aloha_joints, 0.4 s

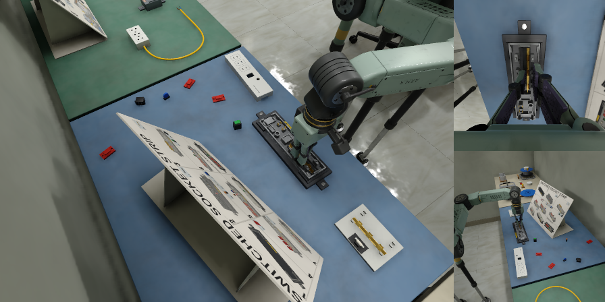R joints -100 102 82 102 77 96 -107, 555 365 55, -1 0 -100, 97 24 -1, 12. Torso joints 582. Base. Camera 825 627 632, -14 -49 -86, -95 31 -2
[-1.750, 1.772, 1.425, 1.781, 1.338, 1.674, -1.870, 0.10, 0.582, 0.000, 0.000, 0.000]

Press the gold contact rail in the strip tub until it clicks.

[-1.739, 1.765, 1.438, 1.771, 1.348, 1.665, -1.868, 0.10, 0.582, 0.000, 0.000, 0.000]
